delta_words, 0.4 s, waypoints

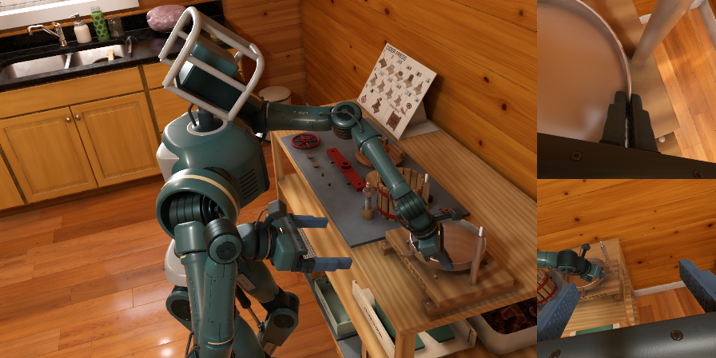R 57 608 683, 92 31 24, 25 0 -97, 110. L 377 937 931, 48 87 -12, -28 2 -96, 5. Base. Camera 1047, -6 55 83, 99 10 0

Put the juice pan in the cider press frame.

R away 1 tipaway 0 L down 25 away 1 tipright 1 close 4 B500500500
